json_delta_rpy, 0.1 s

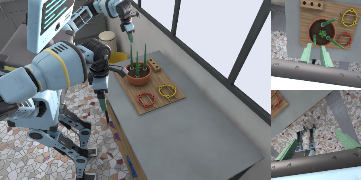R 345 -259 436, 0 0 -100, 0 -100 0, 110. L 474 314 339, 17 4 -98, 25 -97 0, 26. Base. Camera 439 -767 986, 4 69 -72, 100 -7 -1

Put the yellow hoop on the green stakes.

{"base": {"forward": 1.6, "left": -6.1, "turn_left": 0.4}}
